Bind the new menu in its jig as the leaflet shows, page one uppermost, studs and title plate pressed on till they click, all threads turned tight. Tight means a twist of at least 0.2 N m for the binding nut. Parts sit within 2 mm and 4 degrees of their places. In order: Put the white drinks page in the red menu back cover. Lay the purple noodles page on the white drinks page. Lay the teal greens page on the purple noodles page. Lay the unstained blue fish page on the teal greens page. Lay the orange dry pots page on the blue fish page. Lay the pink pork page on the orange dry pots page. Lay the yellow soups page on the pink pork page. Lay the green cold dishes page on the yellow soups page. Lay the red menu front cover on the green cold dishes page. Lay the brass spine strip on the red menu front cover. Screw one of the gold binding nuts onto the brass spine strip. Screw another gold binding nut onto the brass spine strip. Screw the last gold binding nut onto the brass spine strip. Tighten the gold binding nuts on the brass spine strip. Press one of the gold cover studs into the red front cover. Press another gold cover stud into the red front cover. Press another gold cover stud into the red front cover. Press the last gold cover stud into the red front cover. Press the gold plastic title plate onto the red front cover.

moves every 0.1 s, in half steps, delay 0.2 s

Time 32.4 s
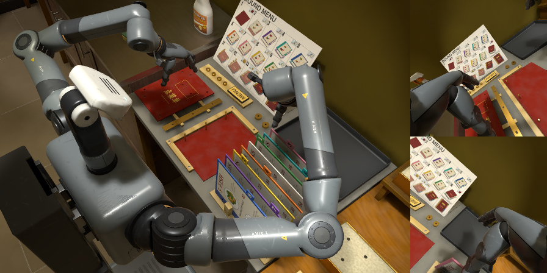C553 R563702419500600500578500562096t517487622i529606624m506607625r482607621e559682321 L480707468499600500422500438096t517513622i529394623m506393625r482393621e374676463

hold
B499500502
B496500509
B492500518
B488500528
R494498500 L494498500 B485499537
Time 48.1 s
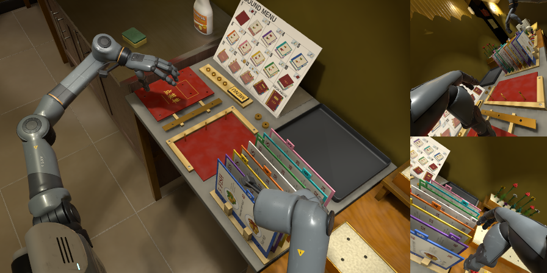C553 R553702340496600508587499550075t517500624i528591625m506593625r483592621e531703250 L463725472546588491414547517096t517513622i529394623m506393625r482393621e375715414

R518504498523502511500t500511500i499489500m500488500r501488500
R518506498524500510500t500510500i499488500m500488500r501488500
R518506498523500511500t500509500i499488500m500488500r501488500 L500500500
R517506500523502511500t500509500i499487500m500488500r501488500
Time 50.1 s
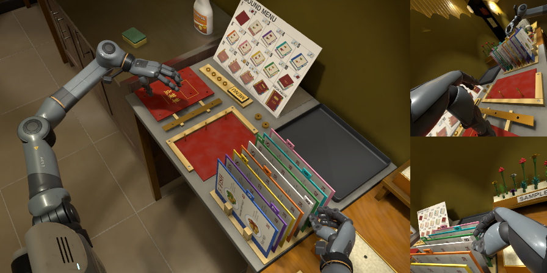C553 R571709343464552578590497543008t517535624i525559624m506559624r486560621e529738233 L464730472547588491414547518096t517513622i529394623m506393625r482393621e374717414

R510518501513500507500
R507518501511500506500
R506516500510500504500
R503512500
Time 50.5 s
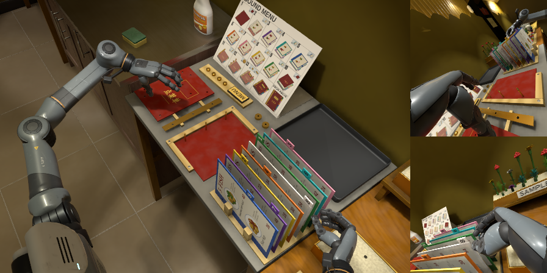C553 R574714343462538584591497542008t517535624i525559624m506559624r486560621e528746233 L464730472547588491414547518096t517513622i529394623m506393625r482393621e374717414

hold
hold
hold
hold
R492506514
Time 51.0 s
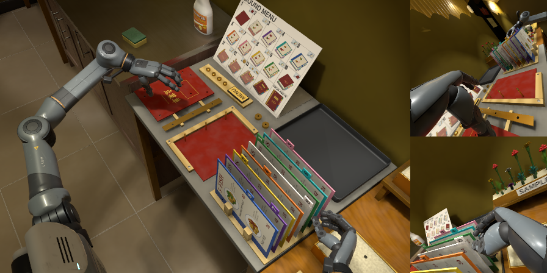C553 R574716343461535585591497542008t517535624i525559624m506559624r486560621e526749233 L464730472547588491414547518096t517513622i529394623m506393625r482393621e374717414

R482512527
R476514533
R475514531
R476514527501502499500e497514509
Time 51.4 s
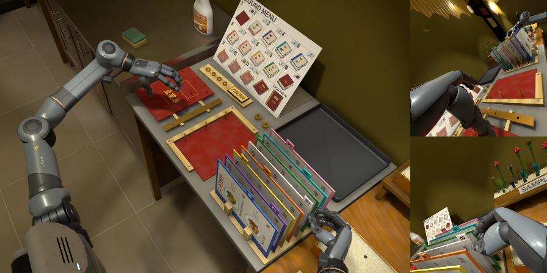C553 R572718347461535585591497542008t517535624i525559624m506559624r486560621e527750234 L464730472546588491414547518096t517513622i529394623m506393625r482393621e374717414

R478510520503502497500
R487506510503500497500
R492504506
Rt500496501
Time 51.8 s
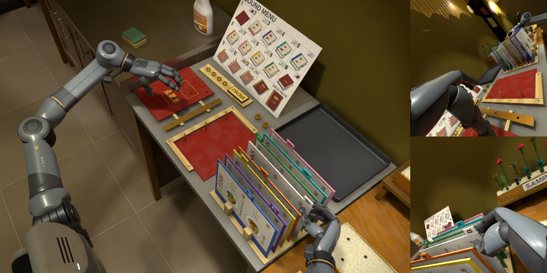C553 R568720352463534586591495541006t517537623i525559624m506559624r486560621e526752235 L465730472546588491414547518096t517513622i529394623m506393625r482393621e374717414

Rt500495501m500500501
Rt500500501i500498501m500498501r500496500
Rt500503500i500496500m500495500r501494500
Ri499495500m500494500r501494500
Rt499500500i499494499m500494499r500494499
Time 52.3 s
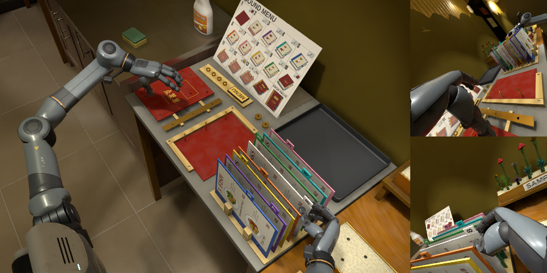C553 R567720352462534586591495542004t517538623i525559625m506558625r486558621e526752235 L465729472546588491414547518096t517513622i529394623m506393625r482393621e374717414

Rt501507498m500498499r500497499
Rt503522491i499489495m500495497r500495498
R496498501t506536481i499482491m500492495r500494497
R499484501t506537478i498480489m500490494r501493497
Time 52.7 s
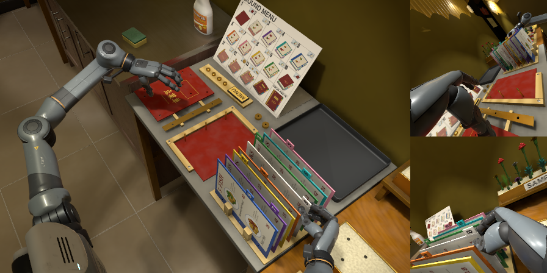C553 R567720352462534586591495542000t517538624i524554625m506554625r487554622e526752236 L465730472546588491414547518096t517513622i529394623m506393625r482393621e374717414

R500462500t506537479i498479490m500489494
R500434497i498479489
R497412497t507536479
R499396499
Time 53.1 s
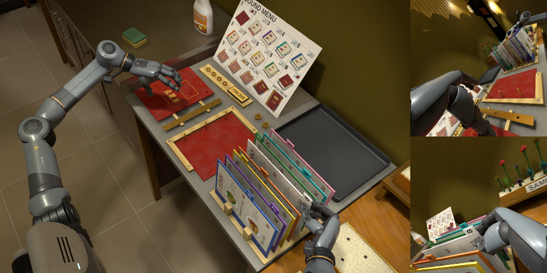C553 R567715353462535586591495542000t516541623i524554625m506554624r487554621e527750236 L464730472546588491414547517096t517513622i529394623m506393625r482393621e374717414

R499392499
R500390497
R500390497
R499390499
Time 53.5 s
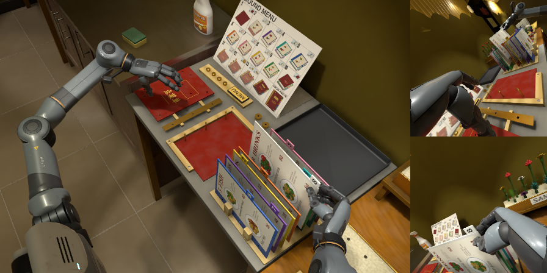C553 R567693353462535586591495542000t517541623i524555625m506554624r487553621e531738241 L464730472547588491414547518096t517513622i529394623m506393625r482393621e374717414

R499392501
R494398509503504506500
R486412520506508514500
R476450536507514527500
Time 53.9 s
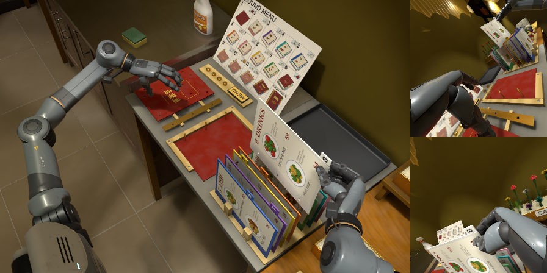C553 R567669353462535586591496542000t517541623i524555625m506554624r487552621e533722248 L465730472546588491414547518096t517513622i529394623m506393625r482393621e374717414

R469490548510518535500e500490523
R465512555513520541500
R467518557514522539500
R464516557514522539500
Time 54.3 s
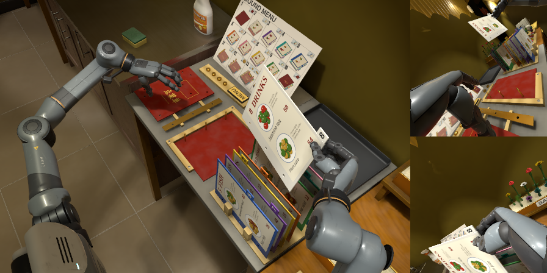C553 R562661362466522591594513532000t517541623i524555625m506554624r487552621e533713254 L464730472547588491414547518096t517513622i529394623m506393625r482393621e374717414

R462514555514520539500
R462514555516522538500
R464516557516524538500
R461516557516524538500i498477488r500497499
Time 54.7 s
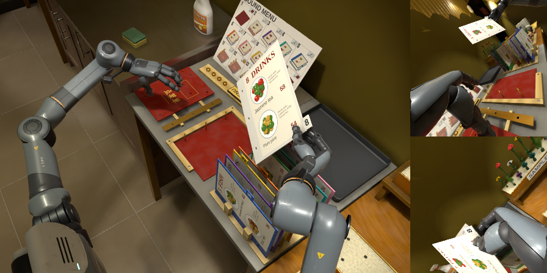C553 R555663373475506597591535521000t517541623i524555625m506554624r487552620e533713258 L464730472546588491414547518096t517513622i529394623m506393625r482393621e374717414

R461514557517524537500e492492548
R461514557516526535500
R461514557516526535500
R460512558516528535500
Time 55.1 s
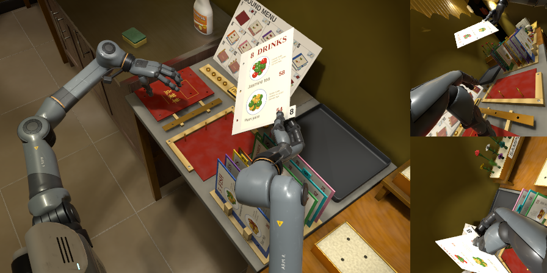C553 R548666385494489599582557511000t517541623i524555625m506554624r487552621e531711266 L464730472546588491414547518096t517513622i529394623m506393625r482393621e374717414

R460512558516528535500
R460512558516530535500
R461512557514530537500
R460510558513530535500
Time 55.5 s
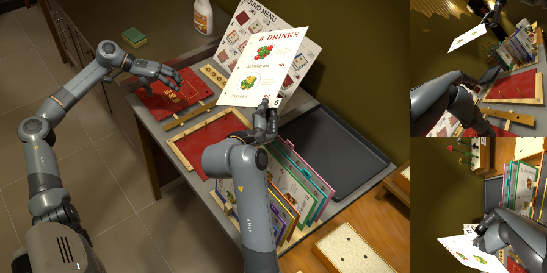C553 R539669400521478595564577503000t517541623i524555624m506554624r487552621e527707281 L464730472546588491414547518096t517513622i529394623m506393625r482393621e374717414

R460510558512532534500t507537478
R455516557512532534500
R451528550510530532500e423466562
R452554526507520524500e459476527
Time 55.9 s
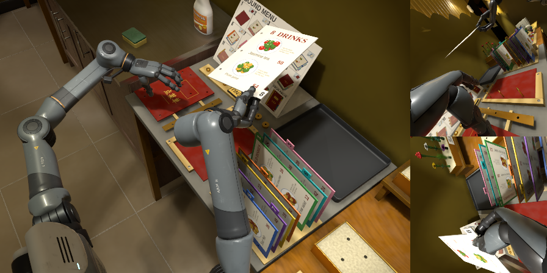C553 R531672412548479585541591498000t517541623i524554624m506554624r487552621e515700298 L465730472546588491414547518096t517513622i529394623m506393625r482393621e374717414

R455578500504512513500e500496494
R460594483e525516483
R460598478
R459598479
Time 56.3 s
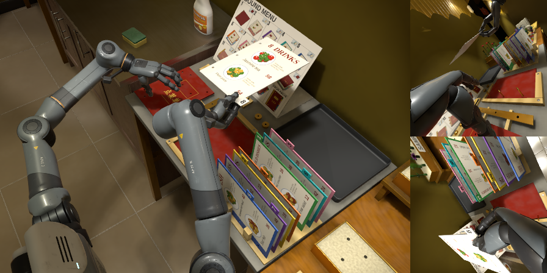C553 R522683417562484577528596498000t517541623i524554624m506554624r487552621e505695305 L464730472547588491414547517096t517513622i529394623m506393625r482393621e374717414

R459598479t508537478m500491496
R459598479
R459596479
R459596479
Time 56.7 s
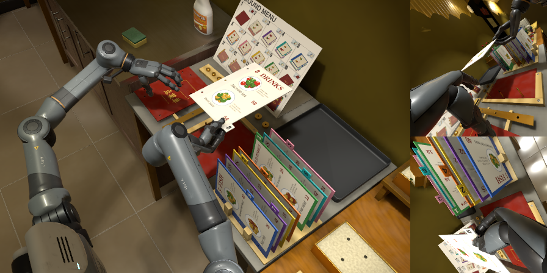C553 R513704412562484577527596498000t517541623i524554624m506554624r487552621e511702302 L464730472547588491414547518096t517513622i529394623m506393625r482393621e374717414

R459594479
R464590482e499520507
R473582485e494508509
R484562490e493496507
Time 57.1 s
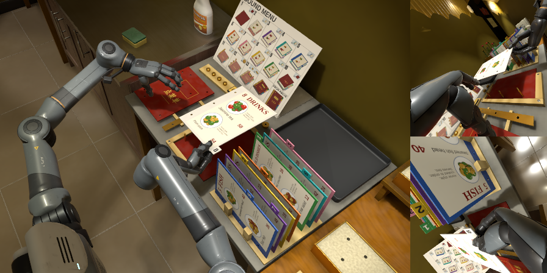C553 R503728407562484577527596499000t517541623i524554624m506554624r487552621e514710303 L464730472547588491414547518096t517513622i529394623m506393625r482393621e374717414

R494542497e492486506
R500520500
hold
hold
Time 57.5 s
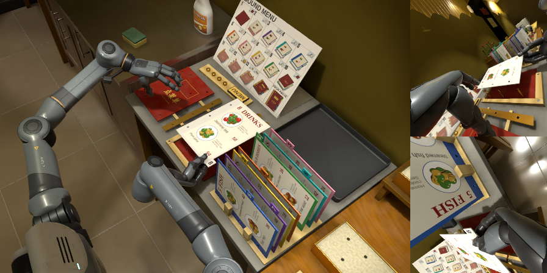C553 R500740406562484577527596498000t517541623i524554624m506554624r487552621e512710304 L464730472546588491414547518096t517513622i529394623m506393625r482393621e374717414

hold
hold
R496510499499498499500
R491520497497496500500
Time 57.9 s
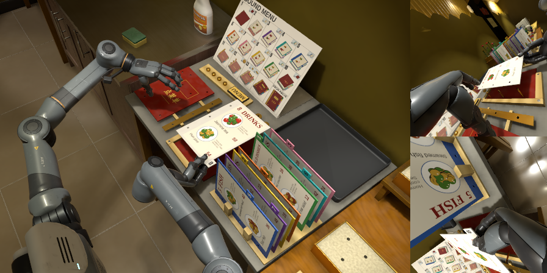C553 R500740406562484577527596498000t517541623i524554624m506554624r487552621e512709304 L464730472546588491414547518096t517513622i529394623m506393625r482393621e374717414

R490524496
R494520497499498501500
R497514497
R500508497
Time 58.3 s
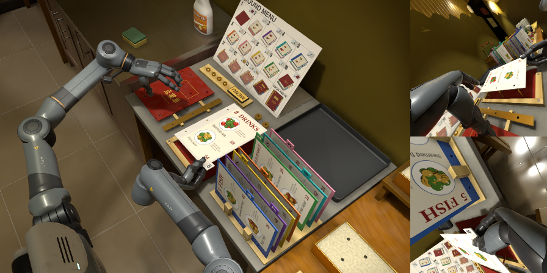C553 R499744405560486578527596497000t517541623i524554624m506554624r487552621e512711304 L464730472546588491414547518096t517513622i529394623m506393625r482393621e374717414

R501506499
R501506501
R499506501
R497506500
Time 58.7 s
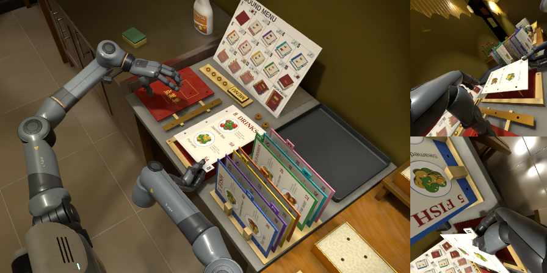C553 R498746405560487579526596497000t517541623i524554624m506553624r487552621e513712304 L464730472547588491414547518096t517513622i529394623m506393625r482393621e374717414

R500506497
R501504499500500500500
R501504499496500501500
R501504499492500503500
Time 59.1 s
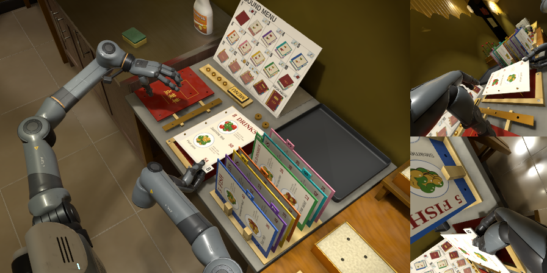C553 R498748405560487579526596496000t517541623i524554624m506553624r487552621e512713305 L464730472547588491414547518096t517513622i529394623m506393625r482393621e374717414

R500502500490502504500
R500502500489504506500
R500504500486502506500
R500504500485502507500
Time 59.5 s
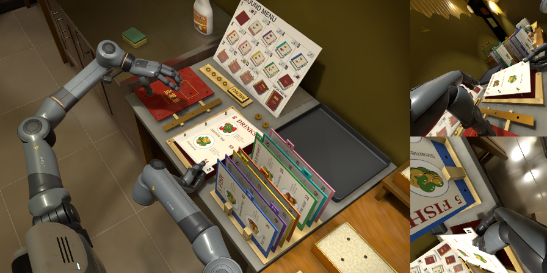C553 R498749405561494579523597490000t517541623i524554624m506553624r487552621e512713305 L464730472547588491414547518096t517513622i529394623m506393625r482393621e374717414

R500504500483504509500
R500506500482506510500
R500506500482506510500
R499506499480504511500
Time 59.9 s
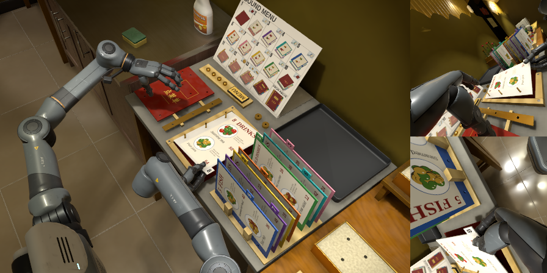C553 R498751405562505578518596479000t517541623i524554624m506553624r487551621e511713306 L464730472546588491414547518096t517513622i529394623m506393625r482393621e374717414

R500506500480504511500
R500506500482506510500
R499504501485504507500
R500504500489504506500
